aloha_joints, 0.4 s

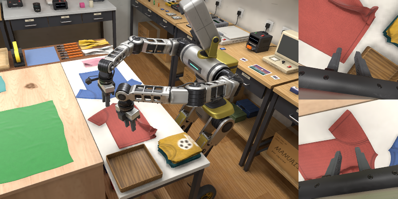R joints 100 12 -100 54 -79 87 -141, 581 -85 961, 5 1 -100, 4 -100 -1, 34. L joints 104 18 -109 59 -65 91 -123, 537 133 956, -16 -2 -99, -33 94 3, 33. Torso joints 368. Base. Camera 905 961 1767, -39 -71 -58, -89 45 5
[1.809, 0.319, -1.905, 1.031, -1.127, 1.589, -2.147, 0.30, 1.740, 0.204, -1.743, 0.940, -1.378, 1.517, -2.457, 0.31, 0.368, 0.000, 0.000, 0.000]

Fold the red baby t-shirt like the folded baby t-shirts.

[1.801, 0.308, -1.926, 0.995, -1.135, 1.537, -1.891, 0.30, 1.717, 0.173, -1.745, 0.866, -1.415, 1.455, -2.543, 0.28, 0.368, 0.000, 0.000, 0.000]
